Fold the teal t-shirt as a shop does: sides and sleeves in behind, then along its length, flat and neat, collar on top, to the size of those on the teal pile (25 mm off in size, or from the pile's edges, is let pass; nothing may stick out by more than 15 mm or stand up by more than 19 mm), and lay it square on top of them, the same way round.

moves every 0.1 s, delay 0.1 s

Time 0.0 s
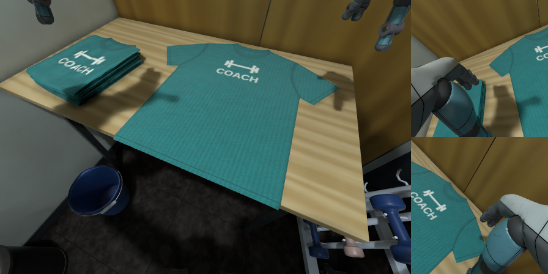C555 R584538351500600500508500600119t521486652i530630654m506630655e659539259 L433528351499600499492499400119t522514652i530370654m506370654e340526277 E505555

hold
B501502504
B504508513
B509517525
B512524536
B514529544
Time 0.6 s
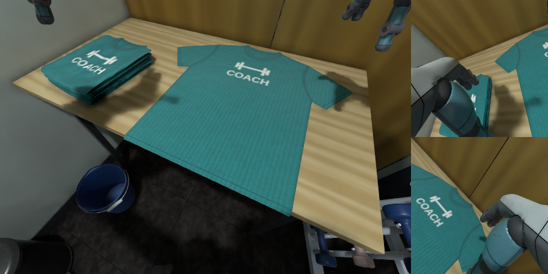C555 R584538351499600500508500600119t521486652i530630654m506630655e658540259 L433528351499600500492500400119t522514652i530370654m506370654e339526278 E505555

B515532549
B516531548
B514528544
B511523536
B508517526
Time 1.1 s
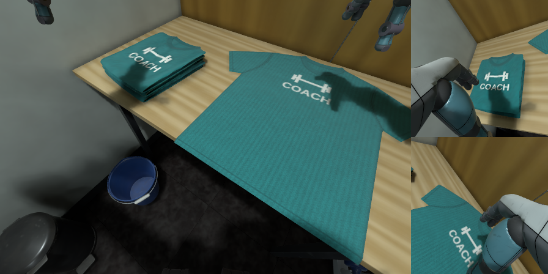C555 R584538351500600499508501600119t521486652i530630654m506630655e659539259 L433528351500600499492499400119t522514652i530370654m506370654e341526277 E505555

B505508513
hold
hold
hold
hold
